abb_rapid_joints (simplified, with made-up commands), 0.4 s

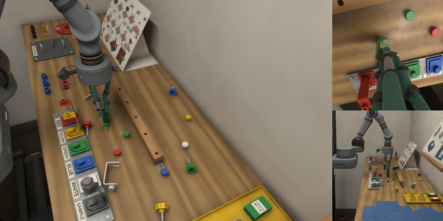R joints -48 52 17 135 -9 32 -41, 423 99 91, 0 -1 -100, 50 -87 0, 16. Torso joints 785. Base. Camera 318 -529 672, 36 63 -69, 89 -46 4
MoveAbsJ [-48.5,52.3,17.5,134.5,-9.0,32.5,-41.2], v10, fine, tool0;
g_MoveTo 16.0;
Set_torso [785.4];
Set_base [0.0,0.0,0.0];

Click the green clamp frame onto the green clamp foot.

MoveAbsJ [-48.1,52.1,15.4,134.3,-9.5,35.1,-41.2], v30, fine, tool0;
g_MoveTo 0.3;
